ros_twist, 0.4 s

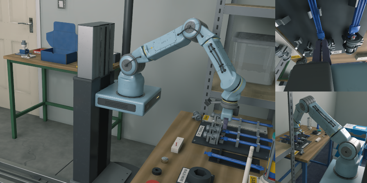R 605 -241 47, 0 1 -100, 1 -100 -1, 3. Base. Camera 639 -1493 566, -32 89 -31, 93 36 7

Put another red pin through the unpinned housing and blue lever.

twist: {linear: {x: -0.001, y: 0.002, z: 0.007}, angular: {x: -0.01, y: 0.00, z: 0.00}}
gripper: {position: 0.018}
cmd_vel: {linear: {x: 0.000, y: 0.000}, angular: {z: 0.000}}
